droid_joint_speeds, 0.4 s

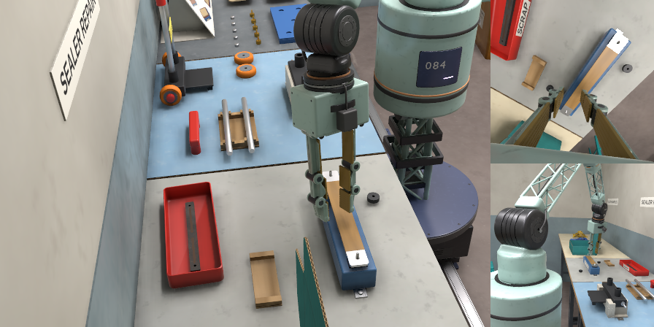R joints 34 45 99 16 26 -72, 772 -445 923, 22 1 -98, -40 91 -8, 46. Torso joints 158. Camera 1638 -638 1684, -80 3 -59, 9 99 -8

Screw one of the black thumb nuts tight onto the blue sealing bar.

[-0.05, 0.29, -0.72, -0.48, 0.69, -1.12, 0.74, 0.000]
